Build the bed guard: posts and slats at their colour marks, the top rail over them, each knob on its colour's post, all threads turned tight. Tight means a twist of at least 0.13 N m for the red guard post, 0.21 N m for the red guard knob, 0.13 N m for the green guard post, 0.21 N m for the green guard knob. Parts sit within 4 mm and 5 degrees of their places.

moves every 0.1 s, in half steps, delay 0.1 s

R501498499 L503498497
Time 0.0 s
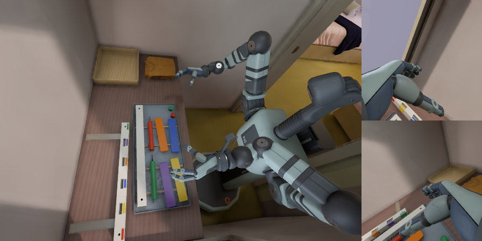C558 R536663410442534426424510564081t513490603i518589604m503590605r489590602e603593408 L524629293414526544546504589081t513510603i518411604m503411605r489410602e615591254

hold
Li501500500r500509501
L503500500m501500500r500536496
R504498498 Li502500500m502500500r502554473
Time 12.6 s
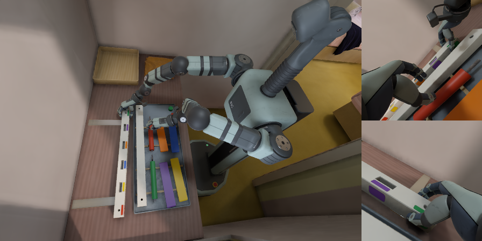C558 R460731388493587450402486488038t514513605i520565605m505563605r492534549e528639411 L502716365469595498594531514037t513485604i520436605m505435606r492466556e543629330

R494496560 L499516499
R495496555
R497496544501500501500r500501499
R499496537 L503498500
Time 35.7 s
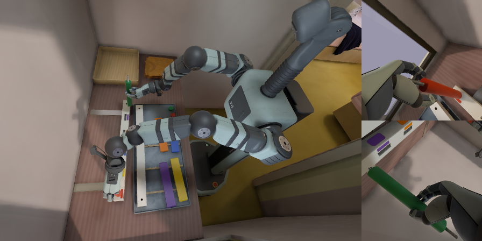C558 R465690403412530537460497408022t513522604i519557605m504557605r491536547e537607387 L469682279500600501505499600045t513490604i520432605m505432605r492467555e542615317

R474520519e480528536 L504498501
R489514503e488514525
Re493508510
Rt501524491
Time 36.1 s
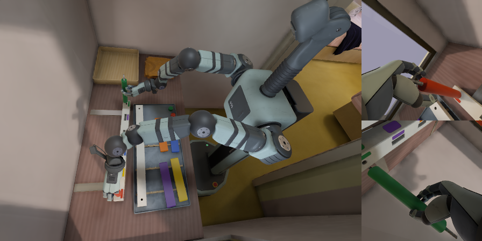C558 R459694407411525537462500408022t513522604i519557605m504557605r491536547e533614392 L469682279500600501505499600045t513490604i520432605m505432605r492467555e542615317

hold
hold
hold
R503498500 L506498500
R503498497 L508498497
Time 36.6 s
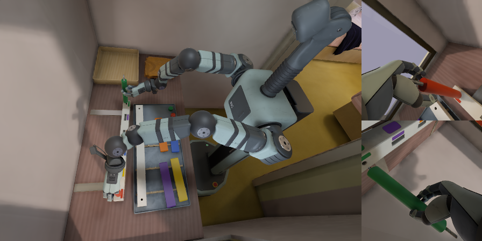C558 R459694407411525537462500408022t513522604i519557605m504557605r491536547e533614392 L469682279500600501505499600045t513490604i520432605m505432605r492467555e542615317

hold
hold
hold
R503500500501498499500
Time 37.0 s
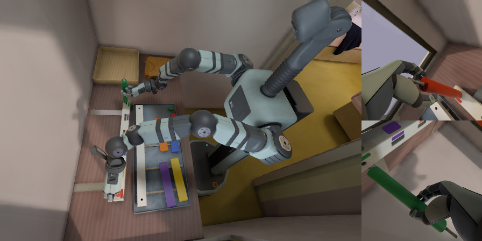C558 R459694406411525537462500408022t513522604i519557605m504557605r491536547e533614392 L469682279500600501505499600045t513490604i520432605m505432605r492467555e542615317

R501502501500498497500
R501504501498500496500
R501506501498500496500
R501506501
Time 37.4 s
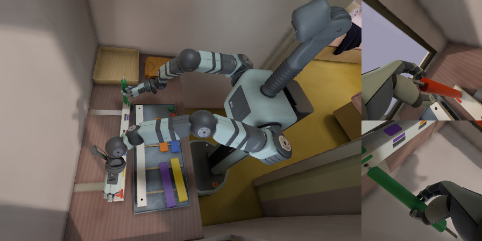C558 R459695407411528537462500407022t513522604i519557605m504557605r491536547e533614392 L469682279500600501505499600045t513490604i520432605m505432605r492467555e542615317

R503508500500500497500
R503508500
R503508500
R503508500
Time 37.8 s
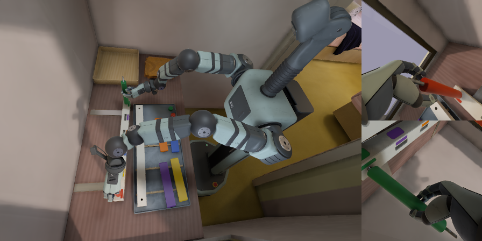C558 R459697407412529536462501407022t513522604i519557605m504557605r491536547e532615392 L469682279500600501505499600045t513490604i520432605m505432605r492467555e542615317

R503508500
R503506500
hold
hold
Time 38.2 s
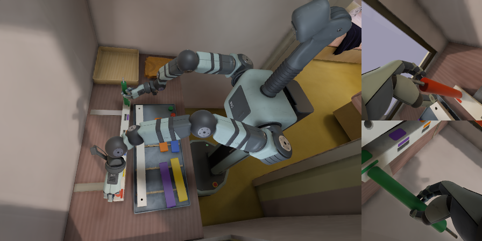C558 R459698407411529536462501407022t512522604i519557605m504557605r491536547e532617393 L469682279500600501505499600045t513490604i520432605m505432605r492467555e542615317

hold
Rt501515496i500492498m500492497
Rt500503500i500499500m500498500
Rt500499500i500501500m500501500 L503498500
hold
Rt500500499i500501500m500501500
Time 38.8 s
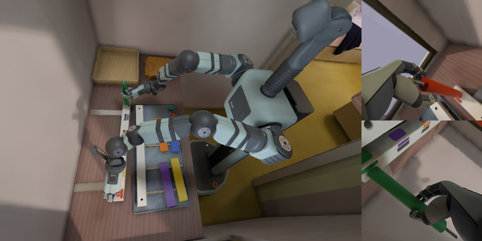C558 R459699406412529536462501407025t512520605i519558606m504558606r491536547e532617393 L469682279500600501505499600045t513490604i520432605m505432605r492467555e542615317

Rt501500500i500501500m500501500
Rt501497500i500504500m500504500
Rt501492500i500508500m500508499r500499503
R503498500t500491500i500509500m501509499r500498505
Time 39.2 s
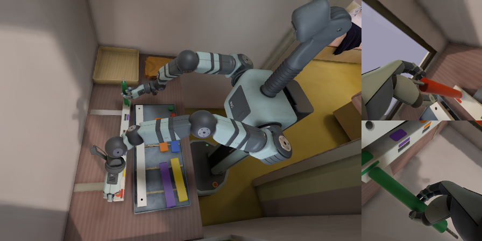C558 R459699407412529536462501407030t512518604i519561606m504561606r491536547e532617393 L469682279500600501505499600045t513490604i520432605m505432605r492467555e542615317

Ri501505500m501506500r500498506
Rt500497500r500499505
hold
Rr500500502
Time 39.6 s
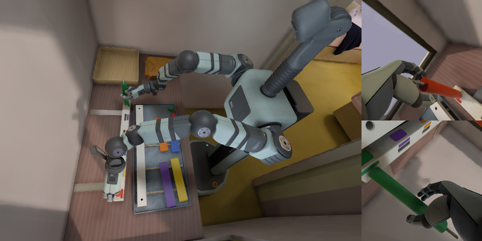C558 R459699407412529536462501407045t512511604i520568606m505568606r491534554e532617393 L469682279500600501505499600045t513490604i520432605m505432605r492467555e542615317

hold
R504498498
hold
R510496498
R524494492
R542488484499500499500e508480491
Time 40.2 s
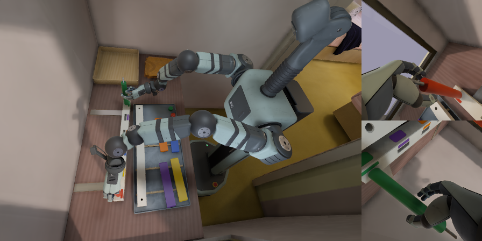C558 R460699406412529536462501407045t512511604i520568606m505568606r491534555e532617392 L469682279500600501505499600045t513490604i520432605m505432605r492467555e542615317

R556474478497500494500e512462492
R553462481494500483500e516442501
R534452493487500467500e519420526
R514448505480498454500e522408550
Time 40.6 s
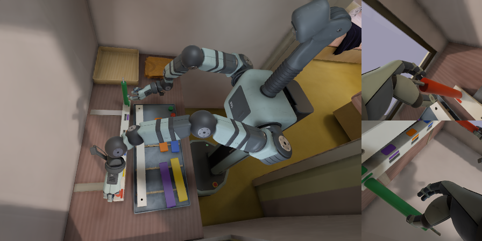C558 R470693402415538536462501408045t512511604i520568606m505568606r491534555e535609390 L469682279500600501505499600045t513490604i520432605m505432605r492467555e542615317

R505448513477498449500e526418549
R501448514477498446500e528432540
R499448513478500444500
R500450511477500446500
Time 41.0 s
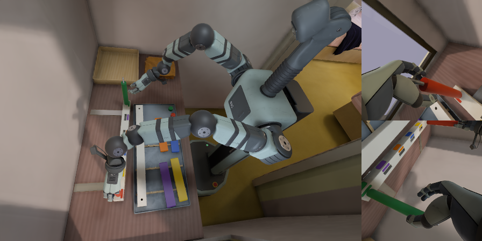C558 R471684404435571526464500407045t512511604i520568606m505568606r491534555e540592399 L469682279500600501505499600045t513490604i520432605m505432605r492467555e542615317

R500450511477498446500
R500454511480498446500
R499454513480498446500
R495458512478498447500
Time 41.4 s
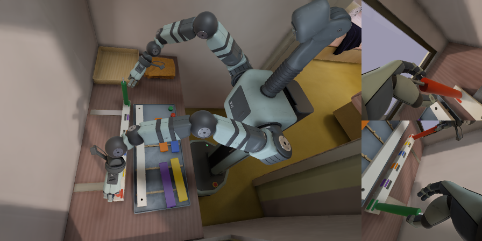C558 R471674406467594512464500407045t512511604i520568606m505568606r491534555e543586409 L469682279500600501505499600045t513490604i520432605m505432605r492467555e542615317

R483462509481498450500
R468468505486496460500e464588600
R449480502493496478500e463606578
R438490500498498493500e462620547
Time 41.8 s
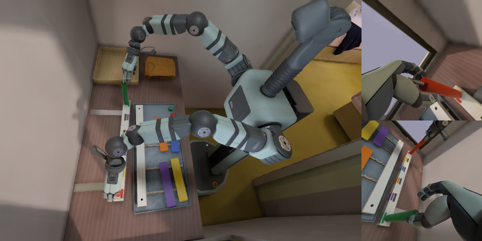C558 R466667407498600499467499406045t512511604i520568606m505568606r491534555e538596427 L469682279500600501505499600045t513490604i520432605m505432605r492467555e542615317

R452512496e468602520
R476536500500500500500
R496550496
R503556497
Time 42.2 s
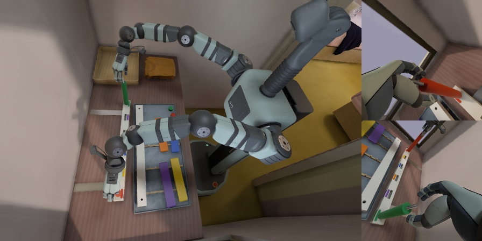C558 R457672408501600499467499406045t512511604i520568606m505568606r491534555e532615433 L469682279500600501505499600045t513490604i520432605m505432605r492467555e542615317

R504548496500498503500
R506540497
R506524497
hold
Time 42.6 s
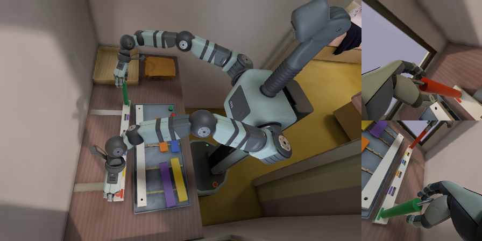C558 R457682408500600499467499405045t512511604i520568606m505568606r491534555e531622433 L469682279500600501505499600045t513490604i520432605m505432605r492467555e542615317

R507498495
hold
Rt500501501i500499500m500499500 Lt500499500i500501500m500501500
Rt500505501i500496500m500495500 Lt500495500i500504500m500504500
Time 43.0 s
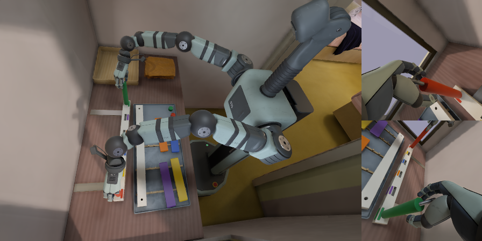C558 R457682408500600499467499405045t512511604i520568606m505568606r491534555e531622433 L469682279500600501505499600045t513489604i520432605m505432605r492467555e542615317

R506498497t500505500i500495500m500494500 L506500497i500505500m500505500
Rt500505500i500495500m500494500 Lt500495500i500505500m500505500
Rt500505500i500494500m500494500 Lt500496500i500505500m500505500
Rt500504500i500494500m500494500 Lt500496500i500505500m500505500
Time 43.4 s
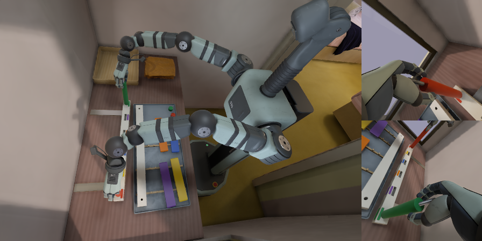C558 R457682407500600499467499405034t512516605i520563606m505562606r491534555e531622433 L469682279500600501505499600035t513485604i520437605m505437605r492467555e542615317

Rt500505500i500494500m500494500 Li500505500m500505500
Rt500505500i500494500m500494500 Lt500497500i500505500m500505500
Rt500505500i500494500m500494500 Lt500496500i500505500m500505500
Rt500503499i500497499m500498499 Li500505500m500505500
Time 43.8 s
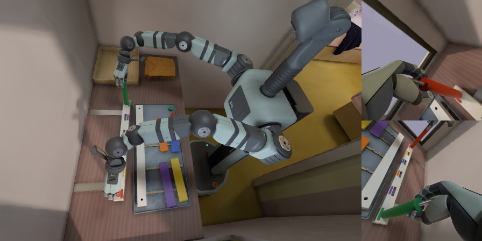C558 R457682407500600499467499405024t513520605i520557606m505556606r491534555e531622433 L469682279500600501505499600026t513481604i520443605m505443605r492467555e542615317

Rt501511497i499494498m500496497r500500499 Lt499500500i499501500m500501500
Rt502519494i498492497m500493496r500500497 Lt500492498i499504499m500504498r500500499
Rt502521493i498490497m500491496 Lt501484496i499507498m500507497r500500497
Ri498489497m500490497 Lt502480494i499510497m499509496
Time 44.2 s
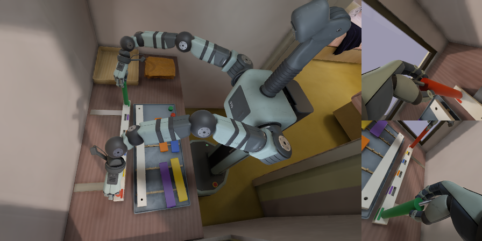C558 R457682407500600499467499405021t513522604i520556606m505555605r491534553e531622433 L469682279500600501505499600023t513480604i520444606m505444605r492467555e542615317

Rr500500498 Lm499509496
R506498497r500500498 L504498498t502481494i498511497m499511496r500500498
Rm499490496r500500498 Lr500500498
L506498497r500500498
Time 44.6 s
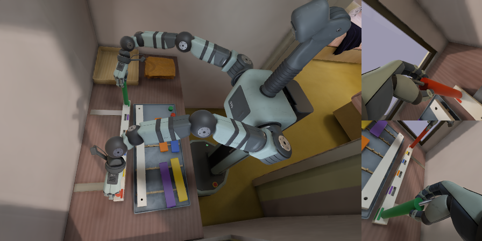C558 R457682407500600499467499405021t513522604i520556606m506554605r491534551e531622433 L469682279500600501505499600021t513478604i520445605m505445605r492466552e542615317

Rt502520494r500501498 L504500496m500510496r500500498
R506500497 L504500496
L507500495r500499498
Rr500501498
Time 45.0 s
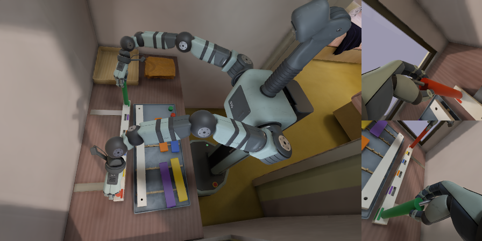C558 R457682407499600499467498405021t513522604i520556606m505554605r491535549e531623433 L469682279500600501505499600021t513479604i520445605m505446605r492466550e542615317

hold
R505500494500516500500 L504500496500516500500t501480494m500508497r500499499
R505500494500538500500 L504500496500538500500
R507500493500562500500 L504500496500560500500
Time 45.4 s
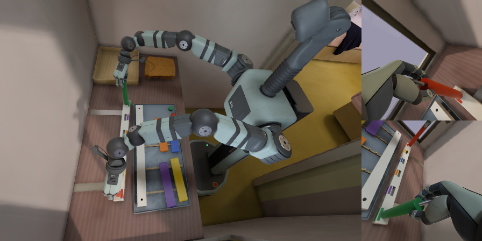C558 R457682407500600498460498408021t513521604i520556606m505554605r491536547e531620432 L469682278500600500514500599021t513479604i520445605m505446605r492465548e542613317

R505498494500580500500 L504500496500578500500
R504498496500592500500 L504500496501592499500r500499499
R503500497500602500500 L504500496501604499500
R503500497501612499500 L504500496501610501500
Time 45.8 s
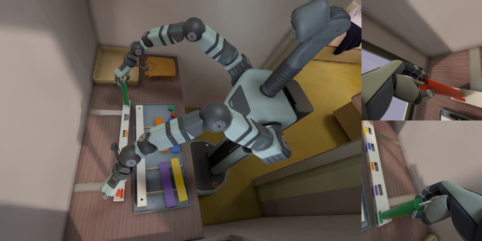C558 R457683407500600498416499445021t512521604i520555605m504554605r491536547e535599421 L469682278501600501566499575021t513479604i520445606m505446605r492464547e547599315

R504500496503616500500 L504500498501616501500
R504500496501616501500 L503500497500616500500
R501500496501616501500 L503500497500618500500
R501500496500614500500 L503500500500614500500
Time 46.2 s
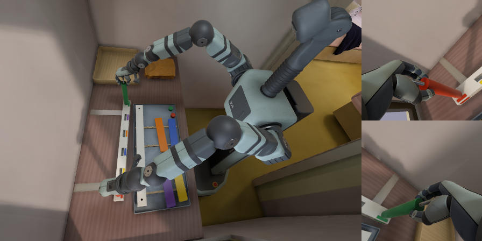C558 R457683407500600499403500524021t512521604i520555606m504554605r491536547e540591403 L469682278500600501600500503021t514478604i520445606m505446605r492464547e549595301

R503500497500600500500 L506502500500600500500t500481494
R503500497499586501500 L504502501500586500500e498596405
R501500499499576501500 L504502504500578500500e502616412
R501500499500566500500 L504500501499566501500e502624433
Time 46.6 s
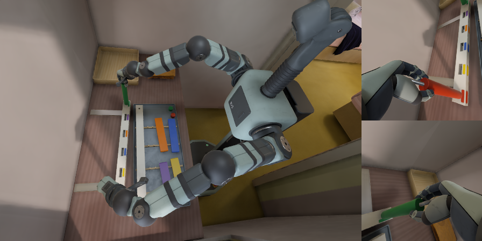C558 R458683407500600499440500580021t512521604i520555606m504554605r491536547e538599392 L469682279500600501579500438021t512479604i520445605m505446605r492464547e548608281

R500500497500556500500 L504500496499554501500e499620469
R501500499499542501500 L507500495500540500500
R503500497499522501500 L508500497500522500500
hold
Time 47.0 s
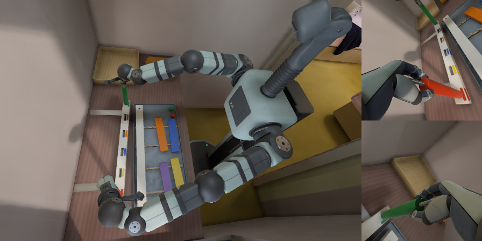C558 R457683407499600500472500596021t511521604i520555605m504554605r491536547e535612388 L468682278500600501553501415021t513479604i520445606m505446605r492464547e548629273

R504498498499502499500
hold
hold
R503500500500498500500t502513497i499493498m500495498 L507500498500498500500t500489497i499507498m500506498
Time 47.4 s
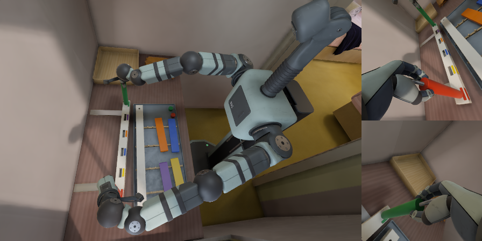C558 R457683407500600500473500596021t511521604i520555606m504554605r491536547e535614387 L469682278499600501551501414021t512478604i520445606m505445605r492464547e548631273

R503500500500496500500t500502500i500499500m500499500 L506500500500496500500t500498500i500501500m500501500
R503500500500496500500t500499500i500501500m500501500 Lt500501500i500499500m500499500
R503500500500496500500 L504500501499496499500
R503500503500496500500t500499500i500501500m500501500 L504500501499496499500t500501500i499500500m500500499
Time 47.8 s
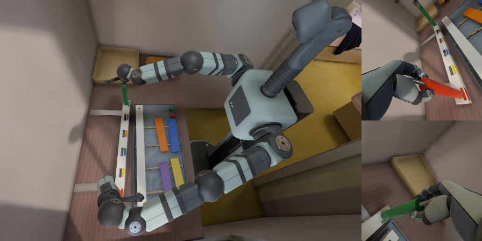C558 R457683407500600500471500596024t511520605i520557606m504555606r491536547e535613387 L469682278499600501553502415024t513480604i521443606m505444606r492464547e548631273

R503500503499494501500 L503500503500494500500t500501500i499500500m500499500
R503500503499480501500t500496500i500504500m500504500 L503500503499480501500t500504500i500497500m500496500e500494500
R503498503500464500500t501493499i500507499m500509499r500499503 L505500507500468500500t500507500i500492499m500492500r500501503
R504496504500454500500t501495500m501509499r500498505 L507496510501462499500t500506500i500491499r500502505e496430519
